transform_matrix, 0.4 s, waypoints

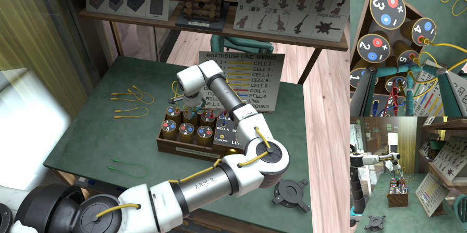R 603 -319 178, 32 -2 -95, 94 -10 32, 5, tips 0 -7 196, 6 5 199, -8 8 199. Base. Camera -65 -389 992, 60 14 -78, 19 -98 -3
matrix: 0.106 0.941 0.322 0.603 0.994 -0.103 -0.025 -0.319 0.010 0.323 -0.946 0.178; gripper: 0.005; thumb: 0.000 -0.007 0.196; index: 0.006 0.005 0.199; middle: -0.008 0.008 0.199
base: 0.000 0.000 0.000

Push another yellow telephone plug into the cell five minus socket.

matrix: 0.106 0.944 0.313 0.603 0.994 -0.102 -0.029 -0.322 0.005 0.314 -0.949 0.160; gripper: 0.026; thumb: 0.000 0.009 0.190; index: -0.021 -0.012 0.184; middle: 0.020 -0.012 0.184
